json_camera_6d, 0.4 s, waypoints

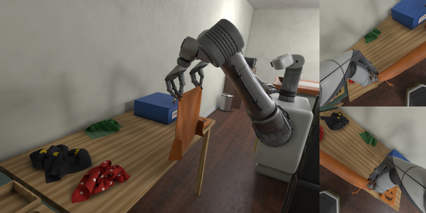R 233 -124 1273, 19 97 15, -85 9 53, 0, tips 17 41 134, 25 55 135, 6 53 136, -11 51 132. L 91 -56 1033, 19 97 15, 84 -8 -53, 0, tips 17 -41 135, 26 -56 136, 5 -55 136, -11 -52 132. Base. Camera 1426, 7 -95 -31
{"right": {"position": [0.233, -0.124, 1.273], "rotation": [-0.496, 0.229, -0.837, -0.846, 0.087, 0.526], "gripper": 0.000, "thumb": [0.017, 0.041, 0.134], "index": [0.025, 0.055, 0.135], "middle": [0.006, 0.053, 0.136], "ring": [-0.011, 0.051, 0.132]}, "left": {"position": [0.091, -0.056, 1.033], "rotation": [0.503, -0.230, 0.833, 0.843, -0.082, -0.532], "gripper": 0.000, "thumb": [0.017, -0.041, 0.135], "index": [0.026, -0.056, 0.136], "middle": [0.005, -0.055, 0.136], "ring": [-0.011, -0.052, 0.132]}, "base": [0.000, 0.000, 0.000]}

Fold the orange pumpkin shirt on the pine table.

{"right": {"position": [0.247, -0.160, 1.253], "rotation": [-0.499, 0.231, -0.835, -0.836, 0.124, 0.535], "gripper": 0.000, "thumb": [0.023, 0.084, 0.110], "index": [0.019, 0.031, 0.123], "middle": [0.005, 0.038, 0.127], "ring": [-0.011, 0.051, 0.132]}, "left": {"position": [0.104, -0.094, 1.013], "rotation": [0.502, -0.231, 0.833, 0.836, -0.119, -0.536], "gripper": 0.000, "thumb": [0.023, -0.086, 0.111], "index": [0.019, -0.031, 0.123], "middle": [0.006, -0.039, 0.127], "ring": [-0.011, -0.052, 0.132]}, "base": [0.000, 0.000, 0.000]}
